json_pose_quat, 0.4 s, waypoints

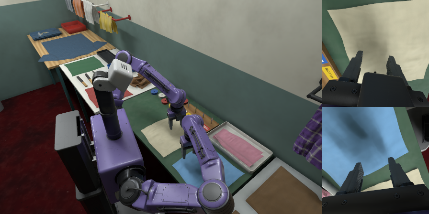R 377 -86 69, 0 0 -100, -100 9 0, 55. L 396 124 68, 0 0 -100, -100 9 0, 55. Base. Camera 45 -634 887, 25 73 -63, 94 -35 -3
{"right": {"position": [0.377, -0.086, 0.069], "rotation": [0.000, 0.673, -0.739, 0.000], "gripper": 0.055}, "left": {"position": [0.396, 0.124, 0.068], "rotation": [0.000, -0.675, 0.738, 0.002], "gripper": 0.055}, "base": [0.000, 0.000, 0.000]}

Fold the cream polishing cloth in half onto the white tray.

{"right": {"position": [0.373, -0.082, 0.067], "rotation": [-0.001, 0.672, -0.741, -0.001]}, "left": {"position": [0.394, 0.127, 0.066], "rotation": [0.000, -0.671, 0.741, 0.001]}}
